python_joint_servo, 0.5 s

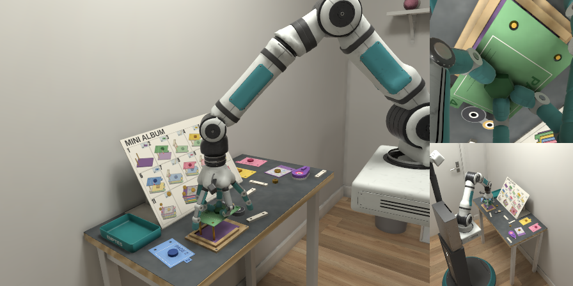R joints -35 32 103 0 44 59, 503 306 865, 1 0 -100, 91 -41 1, 22, tips 0 -23 132, 89 -29 145, 10 14 132, -10 13 132, -90 -29 145. Torso joints 630. Base. Camera -28 1002 1339, 58 -76 -29, -81 -58 -7
arm.servo_j([-0.604, 0.556, 1.799, -0.003, 0.772, 1.024])
arm.gripper.move(0.022)
arm.move_thumb(0.000, -0.023, 0.132)
arm.move_index(0.089, -0.029, 0.145)
arm.move_middle(0.010, 0.014, 0.132)
arm.move_ring(-0.010, 0.013, 0.132)
arm.move_little(-0.090, -0.029, 0.145)
torso.move(0.630)
base.move(0.000, 0.000, 0.000)

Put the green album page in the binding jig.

arm.servo_j([-0.604, 0.571, 1.803, -0.003, 0.754, 1.024])
arm.gripper.move(0.007)
arm.move_thumb(0.000, -0.019, 0.130)
arm.move_middle(0.007, 0.010, 0.130)
arm.move_ring(-0.007, 0.011, 0.130)
